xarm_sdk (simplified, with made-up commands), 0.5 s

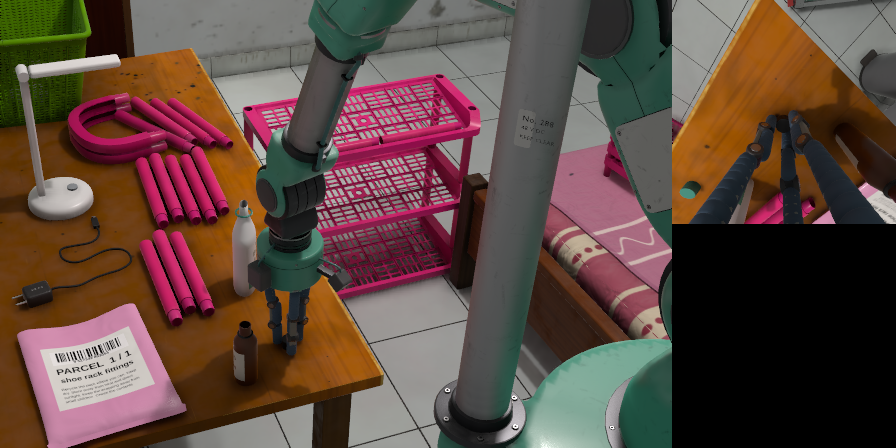R 360 600 17, 0 -1 -100, -80 -60 0, 23. Camera -724 90 1131, 75 30 -59, 40 -91 4
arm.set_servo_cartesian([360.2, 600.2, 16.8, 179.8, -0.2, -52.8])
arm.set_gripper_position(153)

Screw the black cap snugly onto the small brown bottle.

arm.set_servo_cartesian([360.2, 600.3, 34.4, 179.8, -0.2, -44.3])
arm.set_gripper_position(78)
